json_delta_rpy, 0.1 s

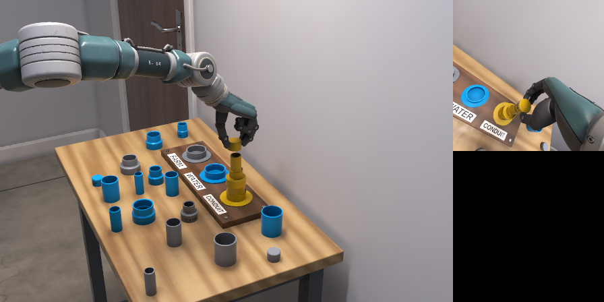R 617 -434 177, 0 0 -100, 99 -17 -1, 25, tips 15 26 124, 23 68 125, 6 65 125, -10 43 56, -22 42 51. Base. Camera -140 -1386 796, 54 70 -47, 79 -61 -1

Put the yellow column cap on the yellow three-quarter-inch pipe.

{"arm": {"position": {"x": 1.3, "y": -0.6, "z": -4.0}, "grip": 0.10}}
